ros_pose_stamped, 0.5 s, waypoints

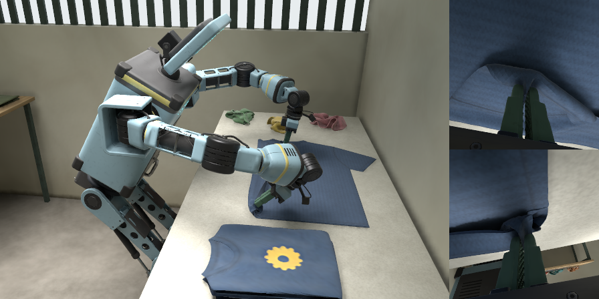R 486 -242 843, -72 0 -69, 0 -100 0, 3. L 571 248 861, -19 2 -98, 1 -100 -2, 5. Base. Camera 533 -1358 1540, -13 90 -41, 99 15 0
right_pose: {position: {x: 0.4856, y: -0.2420, z: 0.8434}, orientation: {x: 0.919, y: 0.002, z: -0.394, w: 0.000}}
right_gripper: {position: 0.0034}
left_pose: {position: {x: 0.5714, y: 0.2478, z: 0.8610}, orientation: {x: -0.996, y: -0.007, z: 0.094, w: 0.010}}
left_gripper: {position: 0.0049}
base: {forward: 0.0000, left: 0.0000, turn_left: 0.000}

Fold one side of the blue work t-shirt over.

right_pose: {position: {x: 0.4968, y: -0.2413, z: 0.8398}, orientation: {x: 0.929, y: 0.001, z: -0.371, w: 0.000}}
right_gripper: {position: 0.0000}
left_pose: {position: {x: 0.5919, y: 0.2481, z: 0.8453}, orientation: {x: -0.998, y: -0.007, z: 0.059, w: 0.010}}
left_gripper: {position: 0.0066}
base: {forward: -0.0003, left: 0.0000, turn_left: 0.000}
